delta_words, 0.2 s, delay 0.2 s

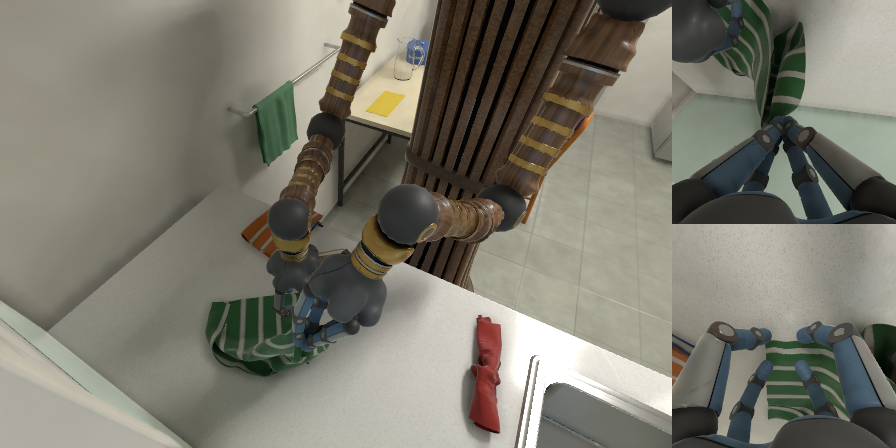R -86 751 428, 0 100 0, -57 0 -82, 56, tips 0 -38 179, 38 0 179, 0 38 179, -38 0 179. L -43 568 245, -50 83 -26, 83 54 11, 3, tips 0 8 183, 9 -1 183, -1 -14 183, -8 -2 183. Camera 1701, 0 75 67, 100 0 0

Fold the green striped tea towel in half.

R right 6 down 5 near 3 close 1t500499500i501500500m500501500r500500500 L right 0 close 3t500477487i468501482m502532480r531502482
